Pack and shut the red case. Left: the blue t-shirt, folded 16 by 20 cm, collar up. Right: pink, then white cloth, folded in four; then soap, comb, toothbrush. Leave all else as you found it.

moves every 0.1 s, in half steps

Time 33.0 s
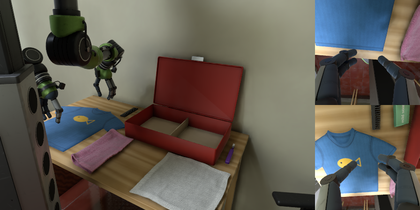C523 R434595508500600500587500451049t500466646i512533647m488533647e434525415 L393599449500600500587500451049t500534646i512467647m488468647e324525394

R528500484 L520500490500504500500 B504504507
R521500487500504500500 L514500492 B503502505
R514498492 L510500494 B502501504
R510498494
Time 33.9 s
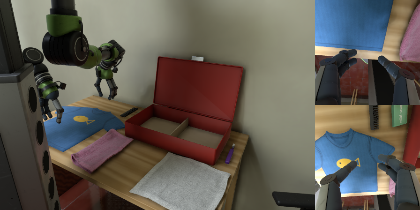C523 R435595507500600500587500450049t500466646i512533647m488533647e431525416 L394599449500600500587500451049t500534646i512467647m488468647e323525395

R499504503 L499504498
R497508508 L499512498
R496520517 L499524498
R494530526499500498500 L499536498
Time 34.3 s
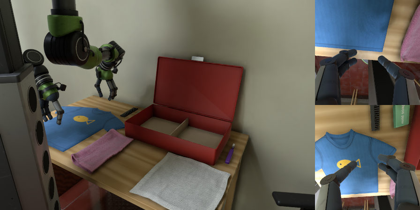C523 R435597509500600500587500450049t500466646i512533647m488533647e432525417 L394601449500600500587500451049t500534646i512467647m488468647e323525395

R494542533 L497546497501500502500
R494550537 L497552497
R495556535499500498500 L497554497503500501500
R496558532 L497554497503500501500
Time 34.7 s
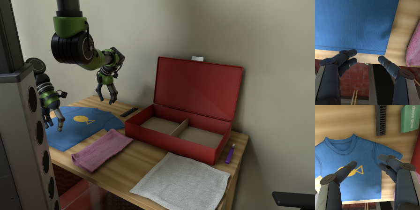C523 R434606515501600499587498450049t500466646i512533647m488533647e434526424 L394610449499600500587501451049t500534646i512467647m488468647e325526397

R498562527 L498550496
R500564522501500497500 L498546496
R501564517 L499544498501500502500
R501560513 L499542498
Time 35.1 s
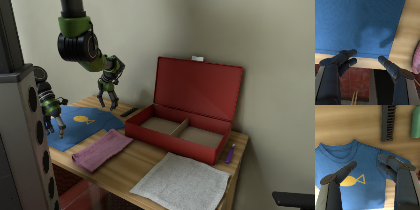C523 R434616519502600499587497450049t500466646i512533647m488533647e435526432 L394618449498600501587502451049t500534646i512467647m488468647e326526399

R500552506 L499538498
R502544504 L499534498
R499534498 L499528498
R499524498 L498524496
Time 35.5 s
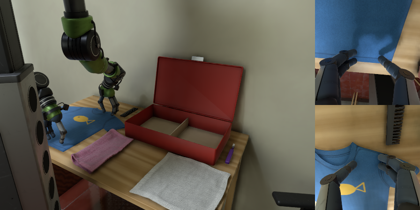C523 R434624520502600499587497450049t500466646i512533647m488533647e436525437 L394623449498600501587502451049t500534646i512467647m488468647e329526401

R499516498 L498518496
L499512498
hold
R499500498
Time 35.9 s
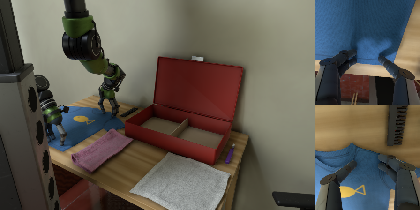C523 R434625520502600499587497450049t500466646i512533647m488533647e436525438 L393625449498600501587502451049t500534646i512467647m488468647e329526402

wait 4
L497500497
hold
hold
hold
R496502495 L501502497
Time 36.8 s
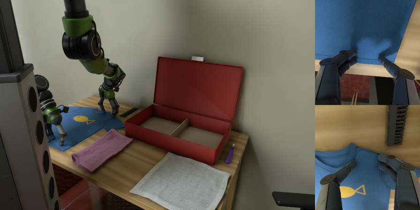C523 R434625520502600499587497450049t500466646i512533647m488533647e436525438 L393626449498600501587502451049t500534646i512467647m488468647e329526402

R494506490 L502506499
R494510490 L502510499
R496512491 L502512499
hold
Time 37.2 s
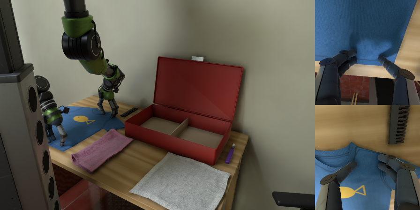C523 R433626519502600499587498450049t500467645i512533647m488533647e436525438 L394626449498600501587502450048t500533645i512467647m488468647e330526402

L499508498503500501500t500501500
hold
Lt500502500m500499499
Rt500498500
hold
Rt500502500i500498500m500498500 Lt500498500i500503499m500502500
Rt500508499i500494499m500494499 Lt500492499i500507499m500507500
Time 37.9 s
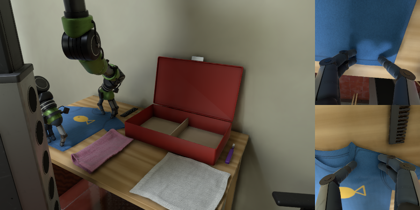C523 R433627519502600500587498450049t500467645i512532647m488533647e436525438 L394627449498600501587502450049t500533645i512467647m488467646e330526402

Rt500513498i500490498m500490498 Lt500486497i500511497m500512498
Rt500514497i500489498m500489498 Lt500485497i500512498m500512498
Rt500514497i500489498m500489498 Lt500485496i500512497m500512497
Rt500507499i500493499m500493499 Lt500493499i500507499m500507499
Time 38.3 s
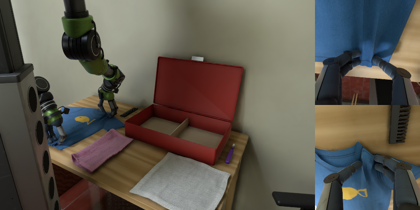C523 R433627519502600499587498450025t500480642i512522645m488522645e436525438 L394627449498600502587503451022t500518642i512479644m488479644e330526403

Rt500502501i500497500m500497500 L498502496500500500500t500499502i500503501m500503501
Rt500498502i500500501m500499501 Lt500503503i500500502m500500502
Rt500497502m500501501 Lt500504503i500499502m500499502
Rt500494502i500504501m500503501 Lt500507502i500496501m500496501
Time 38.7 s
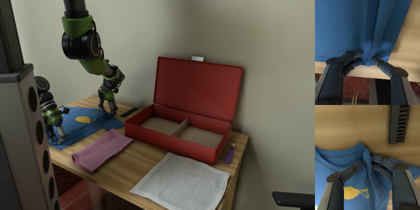C523 R433627519502600499587498450019t500483643i512519645m488519645e436525438 L394627449498600502587503450018t500516643i512481645m488482645e330526403

Rt500490503i500507502m500506502 Lt500510502i500493501m500493501
Rt500489503i500507502m500507502 Lt500511502i500492501m500492501
Rt500489503i500507502m500507502 Lt500511502i500493501m500492501
Rt500490502i500505501m500506501 Lt500510502i500494501m500493501
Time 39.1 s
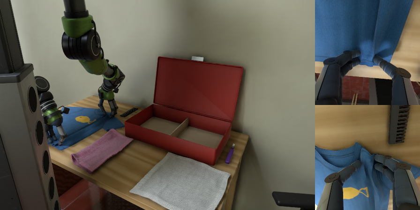C523 R433627519502600499587498450031t500477645i512525647m488524646e436525438 L394627449498600502587503450030t500523644i512475646m488476646e330526403

Rt500491502m500505501 Lt500509502i500495501m500495501
Rt500491502i500503500 Lt500509502i500496501m500496501
Rt500501500i500497499m500498500 Lt500500501i500501500m500501500
Rt500507498i500493498m500493498 Lt500490498i500509498m500509498
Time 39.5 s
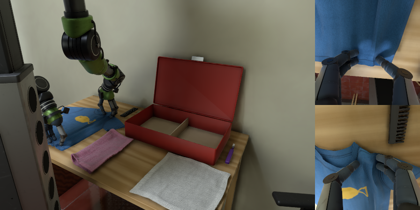C523 R433626519502600500587498450037t500473645i512527647m488527647e436525438 L394627449498600501587502450038t500527645i512472646m488472646e330526402

Rt500513496i500489497m500489497 Lt500480494i500516496m500516496
Rt500515496i500489497m500489497 Lt500477491i500519494m500518494
Rt500509498i500493499m500493499 Lt500485495i500513497m500512497
Rt500502500i500497500m500497500 Lt500497500i500505500m500505500
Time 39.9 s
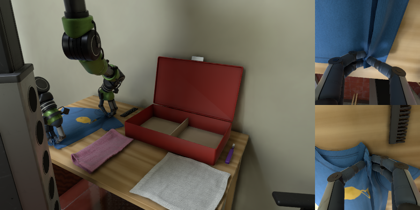C523 R433627519502600499587498450012t500487641i512516644m488516644e436525438 L394627449498600501587503450000t500506638i512489642m488489642e330526403

Rt500498502i500500501m500500501 Lt500504504i500499502m500499502
Rt500497502i500501501 Lt500505504i500498502m500498502
Rt500495503i500503502m500503502 Lt500509504i500494503m500494503
Rt500492503i500505502m500505502 Lt500512504i500491503m500491503
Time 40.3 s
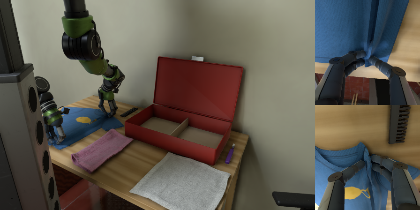C523 R433627519502600499587498450015t500485643i512517645m488517645e436525438 L394627449498600502587503450009t500512642i512487644m488486644e330526403

Rt500491503i500506502m500506502 Lt500513504i500490503m500490503
Rt500490502i500506501m500506501 Lt500512503i500490502m500491502
Rt500491502i500505501m500505501 Lt500511503i500492502m500492502
Rt500491502m500505501 Lt500510502i500493501m500493501
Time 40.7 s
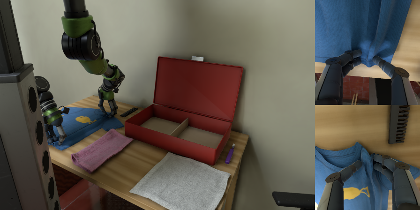C523 R433627519502600499587498450027t500479644i512523647m488522646e436525438 L394627449498600502587503450026t500521645i512478646m488478646e330526402

Rt500492502i500503501 Lt500509502m500495501
Rt500500501i500498499m500499500 Lt500500501i500501500m500501500
Rt500509498i500492498m500492498 Lt500492498i500508498m500508498
Rt500516494i500486496m500486496 Lt500483494i500515496m500514496
